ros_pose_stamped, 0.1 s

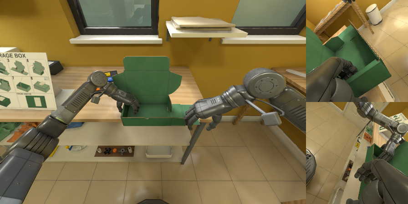R 396 -175 916, 0 0 -100, 10 100 0, 50, tips 15 14 124, 21 79 125, 4 79 125, -12 80 122, -27 82 109. L 556 130 816, -1 -3 -100, 1 100 -3, 49, tips 15 -14 125, 21 -77 125, 4 -78 125, -13 -81 122, -27 -82 110. Base. Head 0 35. Camera 155 0 1277, 72 0 -69, 0 -100 0
right_pose: {position: {x: 0.3960, y: -0.1751, z: 0.9157}, orientation: {x: -0.048, y: -0.999, z: 0.000, w: 0.002}}
right_gripper: {position: 0.0504}
right_thumb: {thumb_x: 0.0153, thumb_y: 0.0140, thumb_z: 0.1244}
right_index: {index_x: 0.0206, index_y: 0.0795, index_z: 0.1250}
right_middle: {middle_x: 0.0042, middle_y: 0.0794, middle_z: 0.1251}
right_ring: {ring_x: -0.0123, ring_y: 0.0803, ring_z: 0.1215}
right_little: {little_x: -0.0271, little_y: 0.0822, little_z: 0.1088}
left_pose: {position: {x: 0.5564, y: 0.1302, z: 0.8163}, orientation: {x: -0.004, y: -1.000, z: 0.014, w: 0.002}}
left_gripper: {position: 0.0489}
left_thumb: {thumb_x: 0.0147, thumb_y: -0.0140, thumb_z: 0.1247}
left_index: {index_x: 0.0212, index_y: -0.0773, index_z: 0.1253}
left_middle: {middle_x: 0.0041, middle_y: -0.0785, middle_z: 0.1250}
left_ring: {ring_x: -0.0129, ring_y: -0.0808, ring_z: 0.1219}
left_little: {little_x: -0.0271, little_y: -0.0822, little_z: 0.1096}
base: {forward: 0.0000, left: 0.0000, turn_left: 0.000}
head: {pan: 0.002, tilt: 0.612}

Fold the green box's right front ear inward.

right_pose: {position: {x: 0.3981, y: -0.1747, z: 0.9160}, orientation: {x: -0.048, y: -0.999, z: -0.001, w: 0.001}}
right_gripper: {position: 0.0505}
right_thumb: {thumb_x: 0.0153, thumb_y: 0.0135, thumb_z: 0.1242}
right_index: {index_x: 0.0206, index_y: 0.0798, index_z: 0.1255}
right_middle: {middle_x: 0.0043, middle_y: 0.0794, middle_z: 0.1251}
right_ring: {ring_x: -0.0123, ring_y: 0.0803, ring_z: 0.1213}
right_little: {little_x: -0.0272, little_y: 0.0813, little_z: 0.1092}
left_pose: {position: {x: 0.5550, y: 0.1319, z: 0.8014}, orientation: {x: -0.004, y: -1.000, z: -0.002, w: 0.004}}
left_gripper: {position: 0.0549}
left_thumb: {thumb_x: 0.0148, thumb_y: -0.0141, thumb_z: 0.1247}
left_index: {index_x: 0.0212, index_y: -0.0838, index_z: 0.1262}
left_middle: {middle_x: 0.0041, middle_y: -0.0830, middle_z: 0.1269}
left_ring: {ring_x: -0.0129, ring_y: -0.0809, ring_z: 0.1217}
left_little: {little_x: -0.0272, little_y: -0.0823, little_z: 0.1095}
